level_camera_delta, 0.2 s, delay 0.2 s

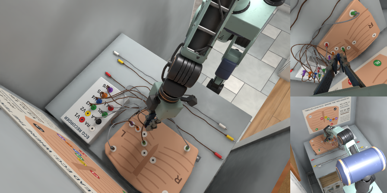R -21 685 183, -33 92 -23, 31 -12 -94, 11. Base. Camera 828, -5 92 39, 100 5 0

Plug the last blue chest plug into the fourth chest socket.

R491549495502488525489 B500500500
